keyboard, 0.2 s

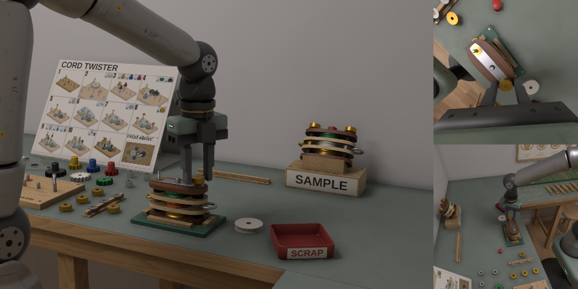R -36 330 1033, 0 100 0, 86 0 51, 35. Camera 435, 0 25 97, 100 -1 0

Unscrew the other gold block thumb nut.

> e24
